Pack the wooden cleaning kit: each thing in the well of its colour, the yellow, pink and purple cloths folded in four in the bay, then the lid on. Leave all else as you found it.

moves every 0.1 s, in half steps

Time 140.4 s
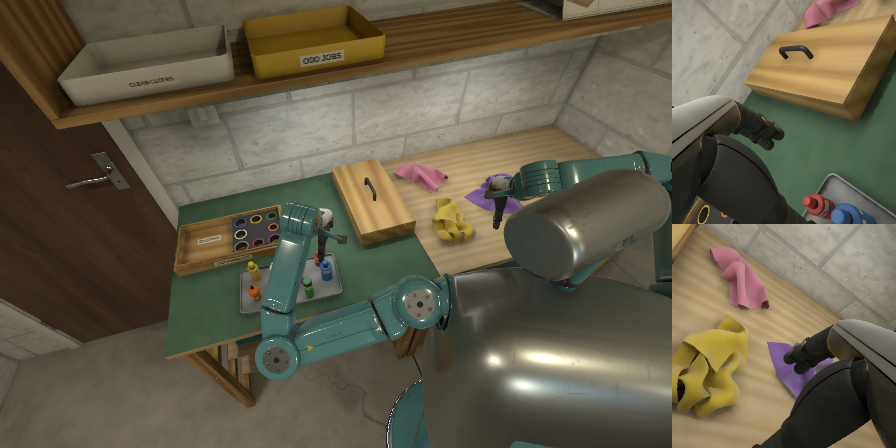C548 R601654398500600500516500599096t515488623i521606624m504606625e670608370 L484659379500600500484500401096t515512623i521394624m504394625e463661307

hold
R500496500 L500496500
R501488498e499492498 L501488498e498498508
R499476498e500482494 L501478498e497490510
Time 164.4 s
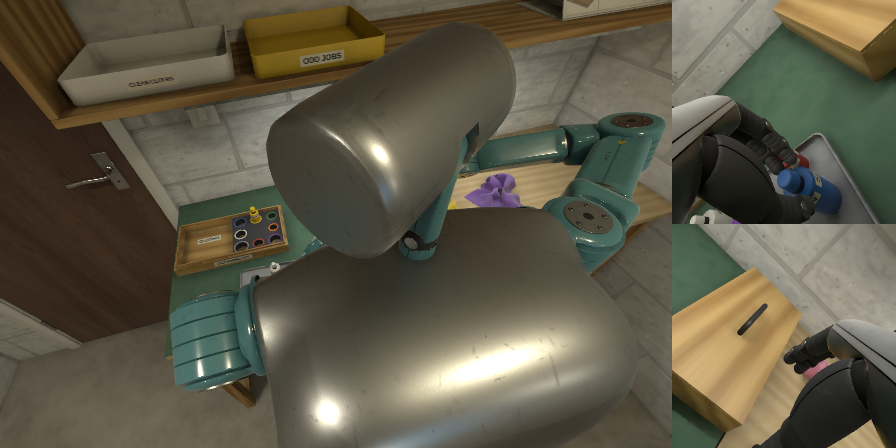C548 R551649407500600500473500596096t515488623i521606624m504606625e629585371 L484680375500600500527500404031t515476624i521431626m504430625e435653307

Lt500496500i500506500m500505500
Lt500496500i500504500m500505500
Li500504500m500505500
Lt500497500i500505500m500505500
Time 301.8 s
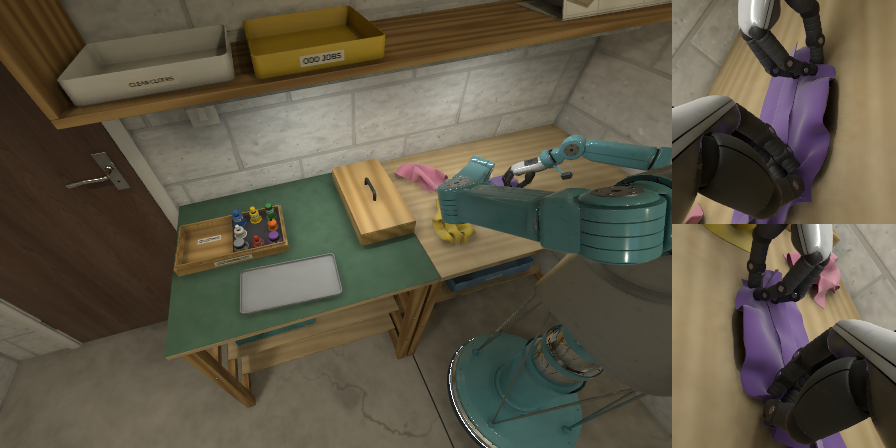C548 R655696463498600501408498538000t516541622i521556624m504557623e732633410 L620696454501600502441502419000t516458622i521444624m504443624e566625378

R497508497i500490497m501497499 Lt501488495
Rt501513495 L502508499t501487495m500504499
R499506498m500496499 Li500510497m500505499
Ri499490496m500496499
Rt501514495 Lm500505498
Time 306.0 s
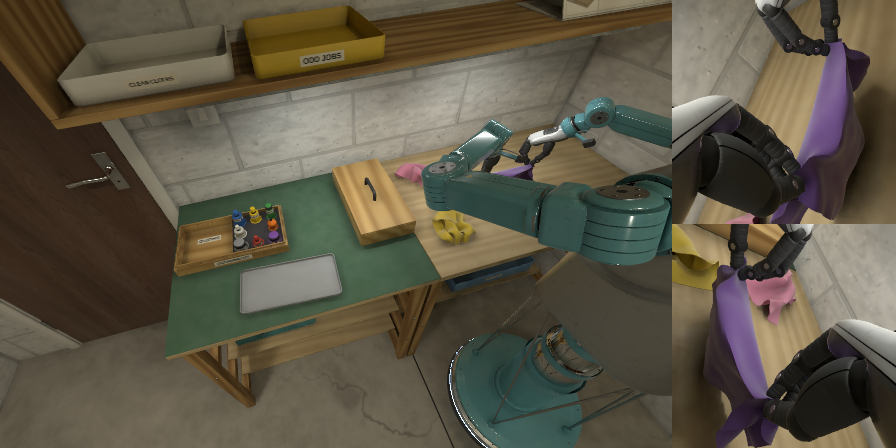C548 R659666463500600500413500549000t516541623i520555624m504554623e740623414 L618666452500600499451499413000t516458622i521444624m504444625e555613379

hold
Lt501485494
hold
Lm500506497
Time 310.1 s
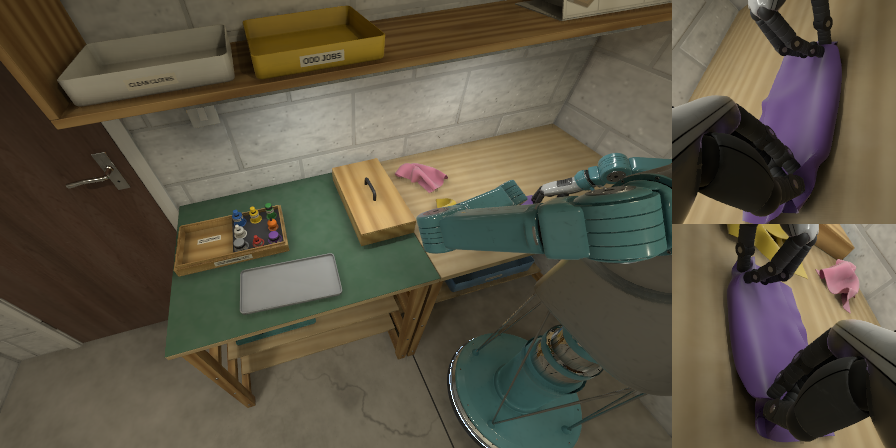C548 R668694432500600500410500544000t516541623i520555624m504553623e755633395 L627694421499600500447500415000t516458623i520444625m504444625e553632362

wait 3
R502502501
L498502499
R500502500
R500504500 L500504500
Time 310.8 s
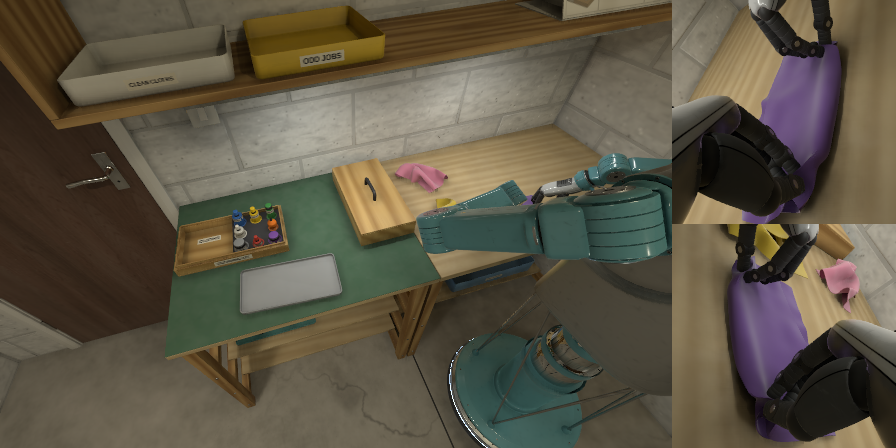C548 R668694432500600500410500544000t516541623i520555624m504553623e755633395 L626694421499600500447500415000t516458623i520444625m504444625e553632362

hold
L500502500
R500502500 L498502499
R500504500 L498504499
R502502501t501513495i500489496m500498500 L498500499t501486495i500511496m500505498
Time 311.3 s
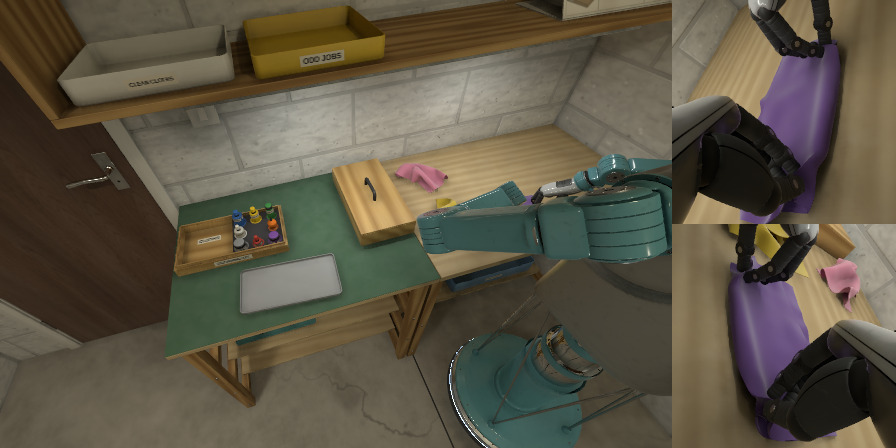C548 R667695432500600500410500544000t516541623i520555624m504553623e755633395 L626695421499600500447500415000t516458623i520444625m504444625e553632362

R504496501t500506498i500495498m500501501 L498496499t500494498i500505498m500502499
R504496501t500495501i501503500m500506502 L496496501t499505501i500498500m500497500
R504500501t499492502i501505501m500507502 Lt499509501i500496500m500496500
R504504501t500489502i501507501m500508501 L496502499t499511502i500494501m500494501
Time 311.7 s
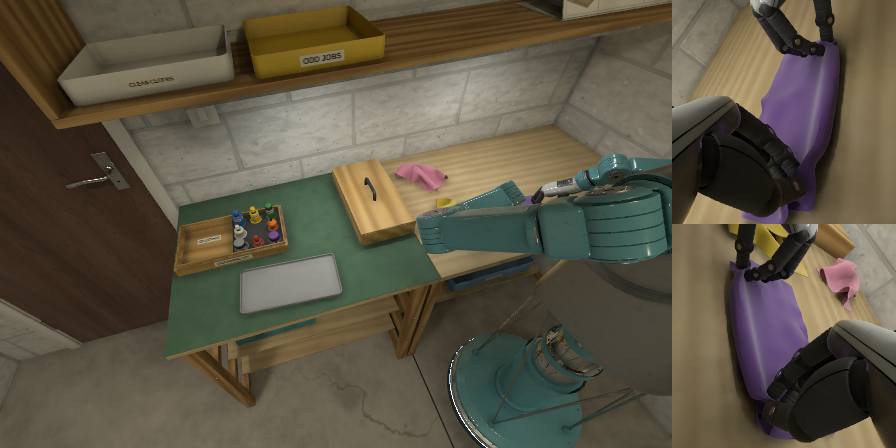C548 R668694432500600500410501544005t515538623i521558625m504558625e755632395 L626694421499600500447500415004t516462623i521443625m504442625e552632362

R504504501i500506501 L496502499i500494501m500495501
R504502501t500494500i500505500m500504500 L497502497t500506500i500495500m500495500
R504502501 L496502499i500497500m500497500
R504502501t500496500i500503500m500504500 L496504499t500503500i500497500m500497500
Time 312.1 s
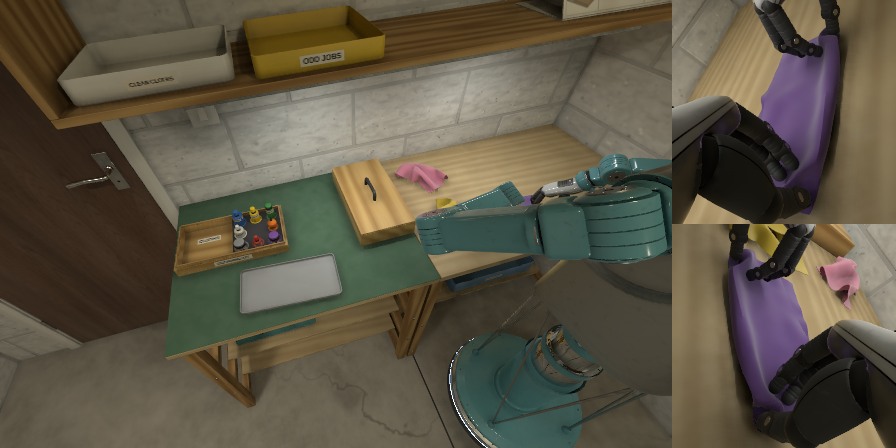C548 R669695433500600500410500544020t515530624i521564625m504564625e756632395 L625695420499600500447500415019t515470624i521436625m504436625e552632361

R504502501 Lt500503500i500497500m500497500
R502502501t500496500i500504500m500504500 L498504499t500504500i500496500m500496500
R502504501 L496504499
R504504501t500496500i500504500m500504500 Lt500504500i500496500m500496500
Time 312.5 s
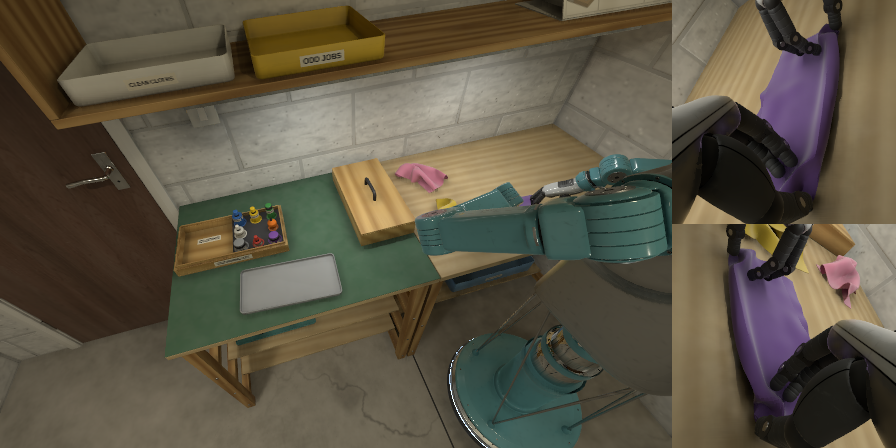C548 R670696433500600500410501544028t515526624i521568625m504568625e756632394 L624696420499600500447500415027t515474624i521432625m504432625e552632361

L496502499t500503500
R504502501t500496500i500505500m500504500 L496502499t500505500i500495500m500496500
R504504501 L496504499m500497500
R504502501t500496500i500506500m500504500 L496504499t500505500i500495500m500495500
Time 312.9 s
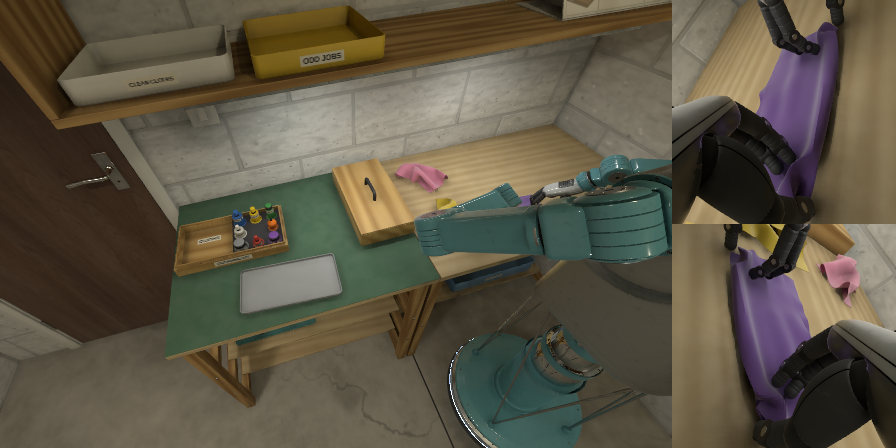C548 R670696433500600500410500544035t515522624i521572625m504572625e756632394 L624696420500600500447500415035t515479624i521428625m504428625e551632360

R504502501t500496500i499505500m500505500 Li500495500m500495500
R504502501t500495500i499507500m500506500 L496502499t500504500i500493500m500493500
R504502501m501506500 L496502499500500500500i500494500
Ri500504500 L496504499i500495500m500495500
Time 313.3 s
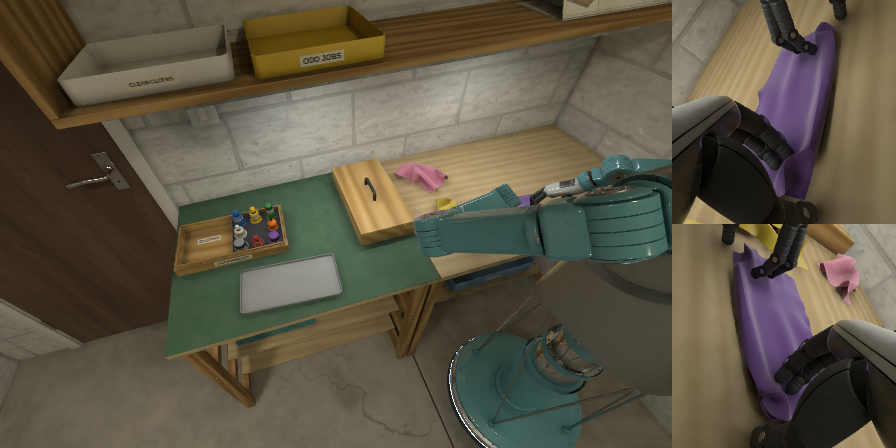C548 R671696433500600500410500544046t515517624i521578625m504577625e757631394 L623696419500600500447500415045t515483624i521422625m504422625e550632360

hold
Lm500498501
hold
Ri501500500 Li500499501m500500501
Rm499501501 Li500500501
Ri500499500m499500501 Lm500500501
hold
R501500502i500499500 L498500499i500501500m500500501
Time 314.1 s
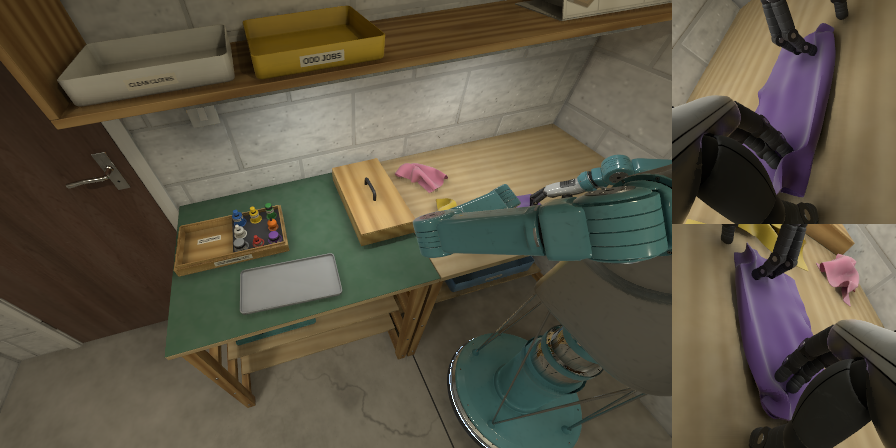C548 R671696433500600500410500544047t515516624i521579625m504578625e757631394 L623696419500600501447501415047t515484624i521421626m504421626e550632359

R501494502i500499500 L498494499m500501501
R502486501i500499500m500500501 L498486501
R502478501m500499500 L498478501i500501499m500502499
R505472503500502500500t500505500i500495500m500494499 L496472501t500495500i500506500m500507499
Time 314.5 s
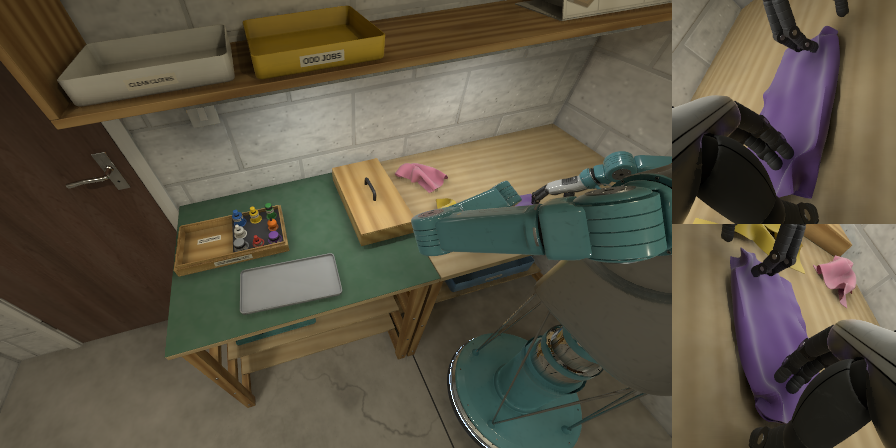C548 R672692433500600500410500544047t515516624i521578625m504578626e758630395 L622692419500600500447500415046t515483624i521423625m504423626e549631360

R508466508500506500500m500494499 L491466502500502500500
R513462512500508500500i500495500m500494500 L483462502m500506500
R519458513499510502500t500504500i500496500m500495500 L479458503500504500500t500496500i500505500m500504500
R523456514499512502500t500504500i500496500 L476456504m500502500
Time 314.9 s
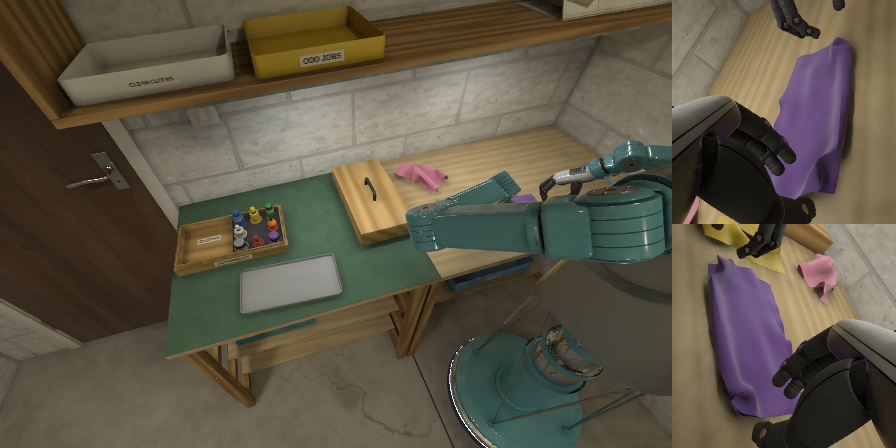C548 R675684436500600500414500550035t515522624i521572625m504571625e761626395 L618684420500600501445500416033t515478624i521429626m504430625e545626360

R523456516500514500500i500498500m500499500 L476456504498504499500i500504499m500502499
R517464513500512500500t501510498i500494499m500497499 L481464503t501491498i500507498m500503499
R510478509t500502500i500499500m500499500 L487476503t500499500i500501500m500501500
R505488505500502500500t501507498i500495499m500497499 L494488500i500498501m500499501
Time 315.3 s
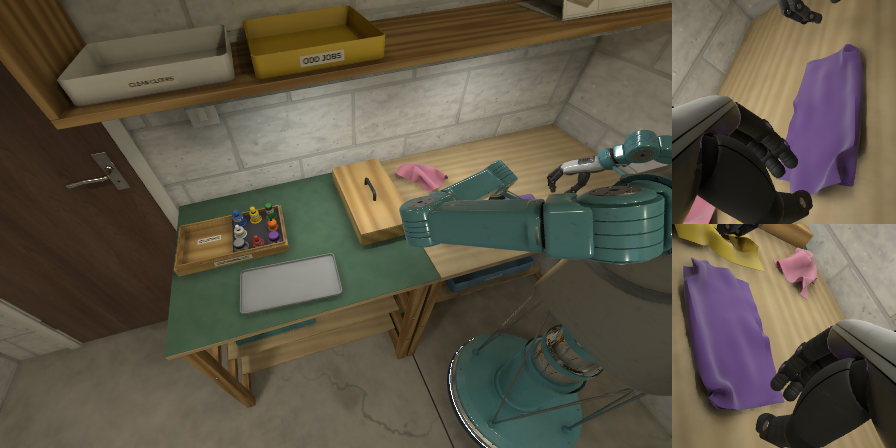C548 R678677438499600500417500556025t515528624i521568625m504568625e764622395 L615677420500600500444500417025t515473624i521434625m504432625e541621360

Rt500496501i500502501m500501501 Li500496501
Lm500499500
hold
Ri500501500m500501500
hold
Lt500499500i500501500
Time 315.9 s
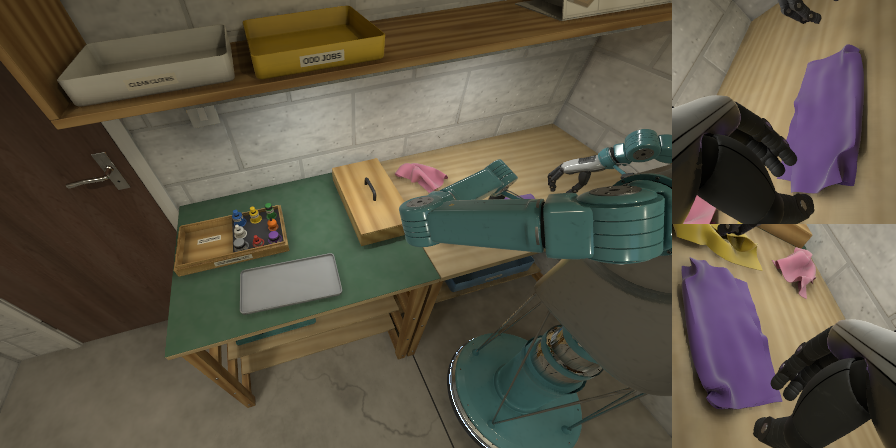C548 R678677439499600500417500556030t515525624i521569625m504570626e764622395 L615677420500600500444500417030t515476624i521431625m504431625e541621360

R494502498 L499504502500504500500t500495500i500505500m500505500
R486506498 L498508506500510500500
R476512498 L497512512500518500500t500495500i500505500m500505500
R463516498 L496516514500526500500t500496500i500506500m500505500
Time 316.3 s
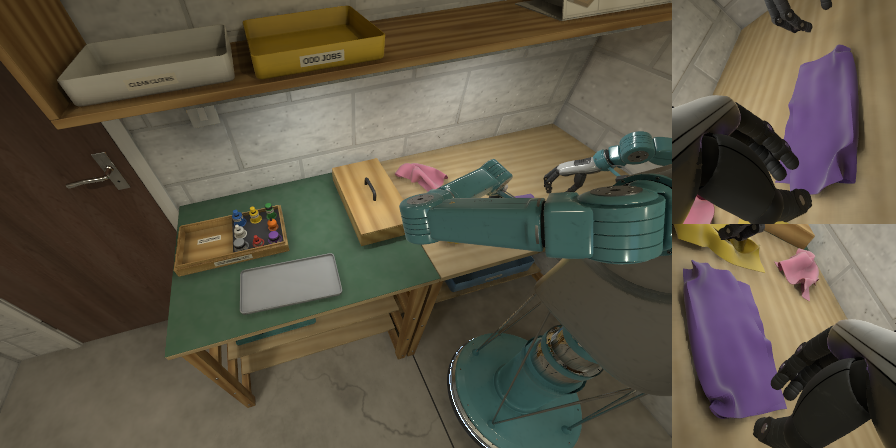C548 R675679438500600500417500556030t515525624i521569625m504570626e762624396 L614679422500600500436500423019t515471624i521436626m504436625e541620361

R459516497 L494518515500530500500t500496500i500504500
R457516497 L493520517500530500500t500501500i500501500m500501500e503480521
R457518497 L493520517500530500500t500494498i500504498m500502499
R457520497 L495520517500530500500t500498500i500501500m500501500
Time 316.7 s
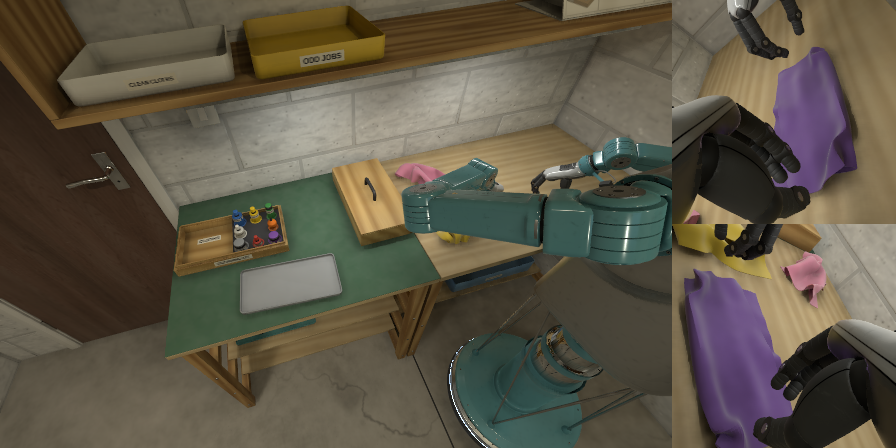C548 R665683437500600500417500556030t515525624i521569625m504570626e754631398 L613683426500600500420499440012t515467624i521441625m504439625e542616365

R457518497 L495520517500530500500t500496499i500503499
R457518497 L493520517500530500500t501492498i500506499m500503499
R460520495501500498500 L494520515500530500500t501486496i500510497m500505498
R462520496 L494520515502530501500t500503501i500497501m500499500
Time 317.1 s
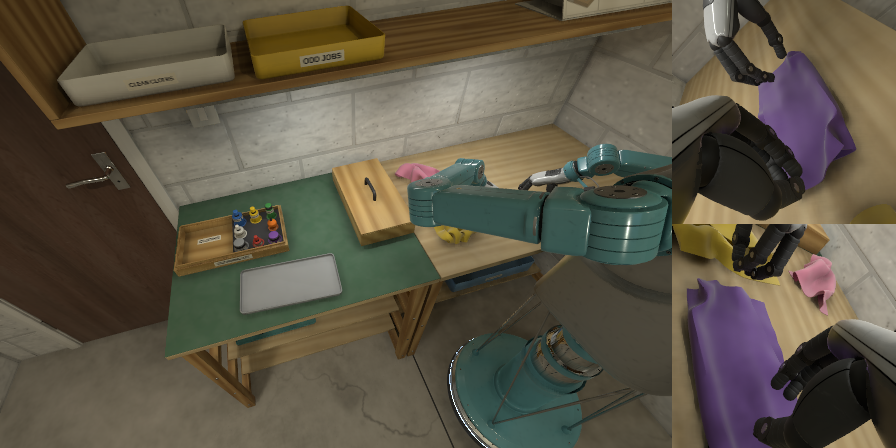C548 R656687437500600500417501556030t515525624i521569625m504570626e746637399 L612688429500600500409499459000t516458622i521447623m504443624e545616369

R469520498 L497520512502524501500
R484518500 L500520506
R494518498 L499518502m500499501
R498518499 L500516500500500500500
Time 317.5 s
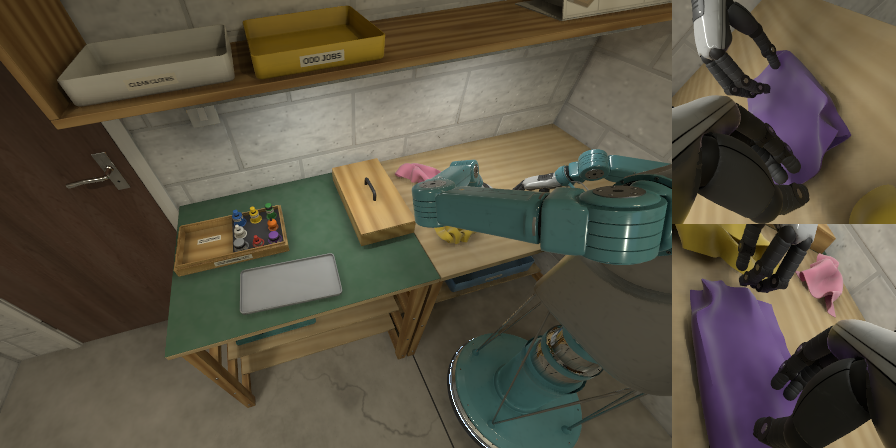C548 R653691436500600500417501556030t515525624i521569625m504570626e741639399 L611692430499600500406500466012t515466624i521440625m504439625e549619371

R500520500 L500516500
R500520500 L500518500
R500516500 L500514500
R500508500 L500508500
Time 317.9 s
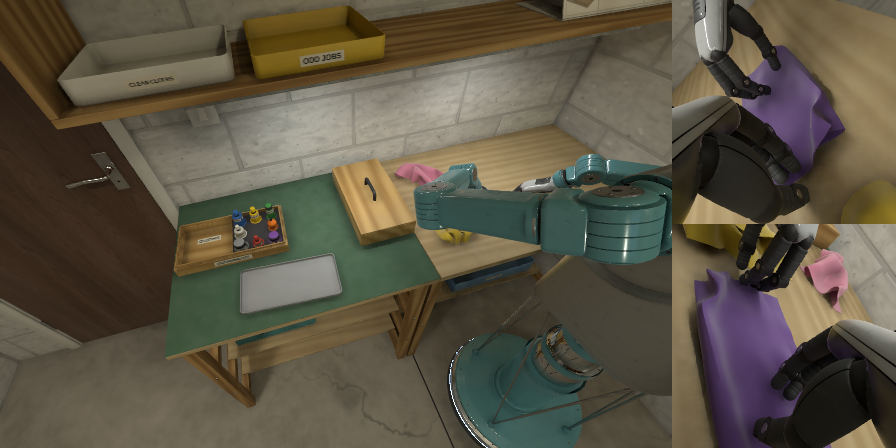C548 R653695436500600500417500556030t515525624i521569625m504570626e741641398 L612695430500600500406500466012t515467624i521440625m504440626e550621370

R500504500 L500504500
L500502500
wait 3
L500502500
R500502500
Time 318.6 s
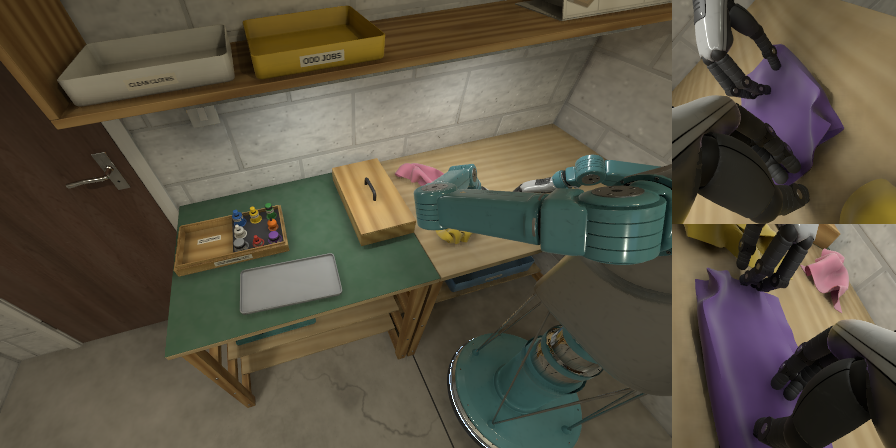C548 R653695436500600500417500556030t515525624i521569625m504570626e741641397 L611695430499600500406500466012t515467624i521440625m504440626e550621370

L500502500
R500504500 L500502500
L500504500
R500502500 L500504500
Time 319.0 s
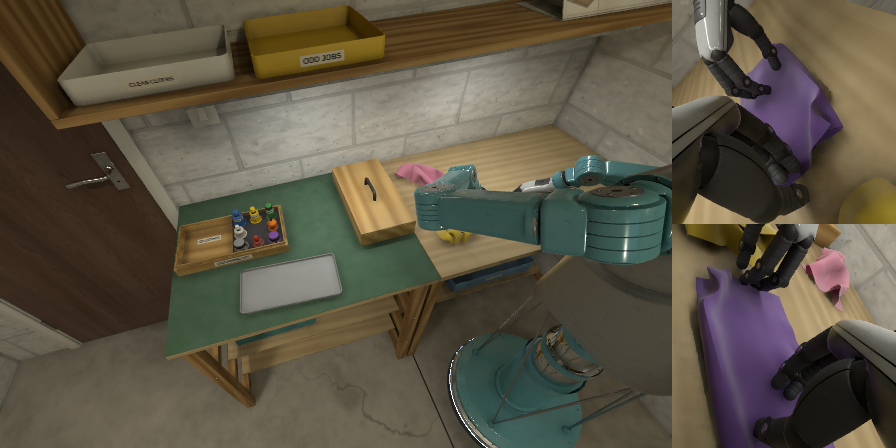C548 R653696436500600500417500556030t515525624i521569625m504570626e741641397 L612696430500600500406500466012t515467624i521440625m504440625e550621370

R500502500 L500504500
hold
R500502500 L499504504
L498504508
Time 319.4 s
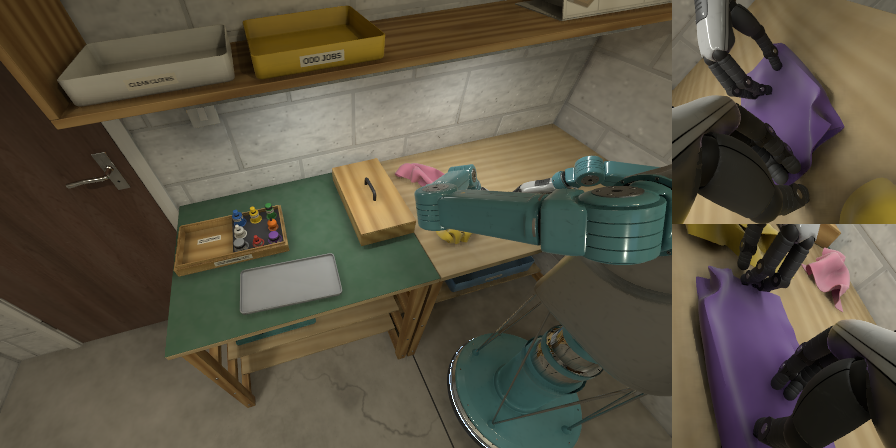C548 R653696436500600500417500556030t515525624i521569625m504570625e741641397 L612696431500600500406500466011t515467624i521441625m504440625e551621370

R500502500 L498502508
L498502508
L497502510m500499500
Rt499499500 L497504510i500498501
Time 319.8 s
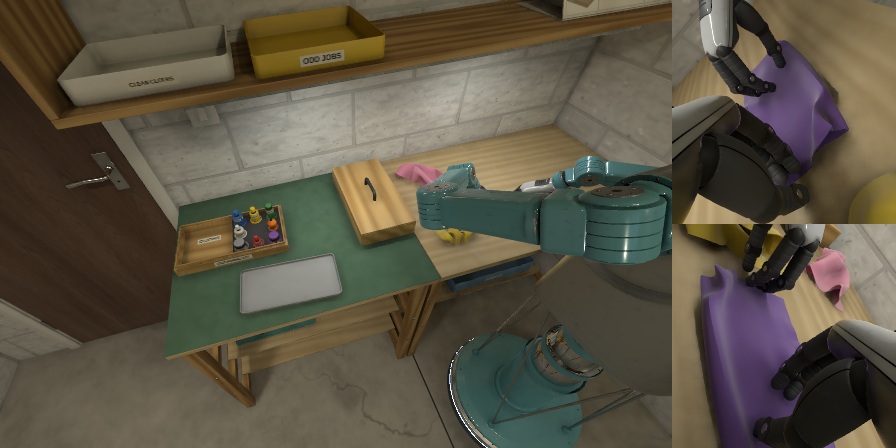C548 R653696436500600500417500556030t515525624i521569625m504570625e741641397 L611696433500600500406500466011t515467624i521441625m504440625e552622371

L498504508
L498502508
Rm501499500 L498504508
L497504510
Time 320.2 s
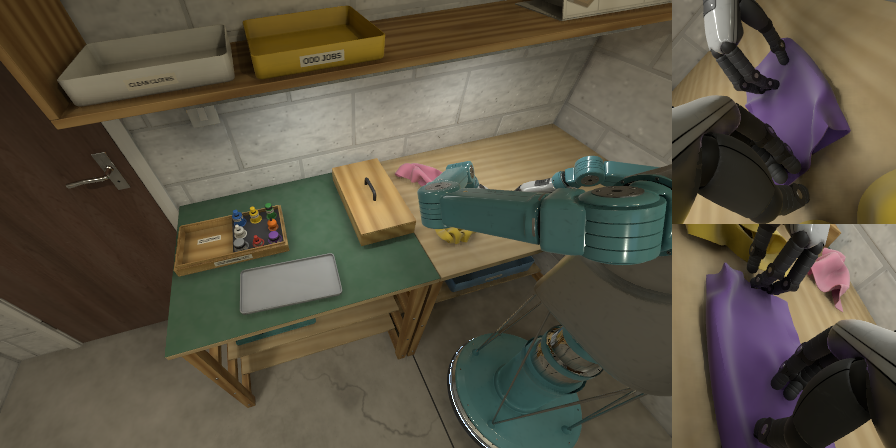C548 R653696436500600500417500556030t515524624i521569625m504569625e741641397 L611696434500600500406500466012t515467624i521440626m504439625e553622372

L498502508i501498500
L498502508
R500502500 L497504510
L497502510
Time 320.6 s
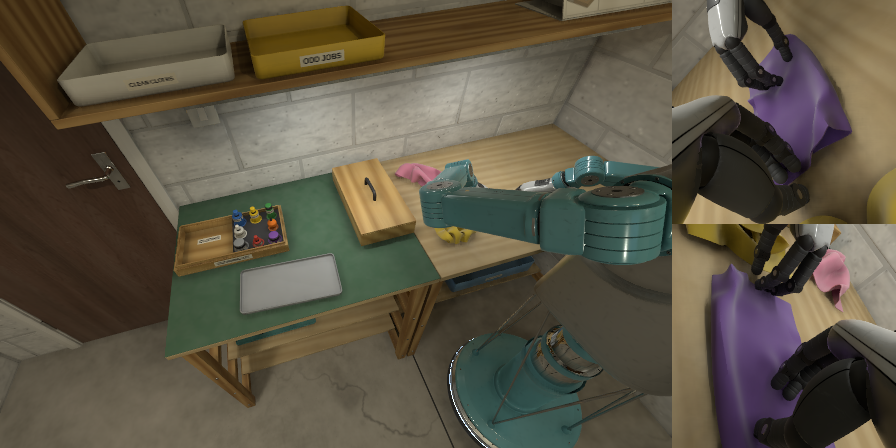C548 R653696436500600500417500556030t515524624i521569625m505569625e741641397 L611696436500600500406500466012t515467624i522440625m504439625e554622373

L498502508m500501500
Rm499501500 L498502508i499498500
Rt500499500
Li499499501
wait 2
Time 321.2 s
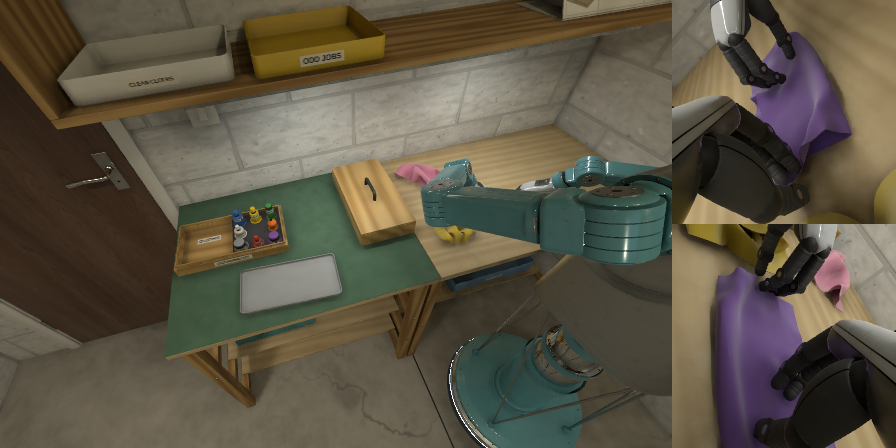C548 R653696436500600500417500556030t515524624i521569625m504569625e741641397 L610696437500600500406500466012t515467624i521439626m504440625e555622374

L500504500
Li500499500
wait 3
L501502496
L502504492
R500500500t501500500 L501504490
